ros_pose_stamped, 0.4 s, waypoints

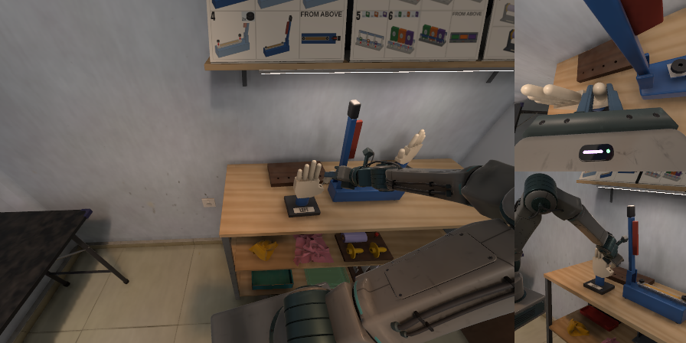R 488 -293 183, 77 18 -61, -13 -90 -43, 23. Base. Camera 5 129 704, 73 -18 -66, -24 -97 0
pose: {position: {x: 0.4875, y: -0.2929, z: 0.1828}, orientation: {x: -0.885, y: 0.150, z: -0.405, w: 0.172}}
gripper: {position: 0.0235}
base: {forward: 0.0000, left: 0.0000, turn_left: 0.000}

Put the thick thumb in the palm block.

pose: {position: {x: 0.4881, y: -0.2892, z: 0.1780}, orientation: {x: -0.885, y: 0.151, z: -0.406, w: 0.172}}
gripper: {position: 0.0003}
